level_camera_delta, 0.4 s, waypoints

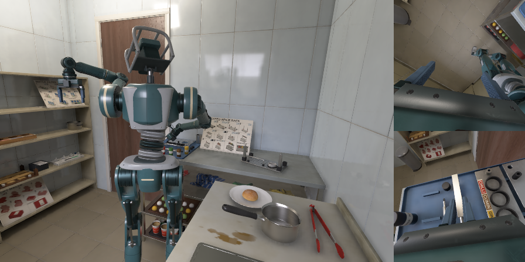R -265 469 1614, -66 71 25, 35 0 94, 15. L -725 93 1142, 0 100 0, 100 0 8, 110. Base. Camera 519, 1 22 98, 100 -3 0

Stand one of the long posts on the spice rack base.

R501478501500500500485 L500500500 B500500500
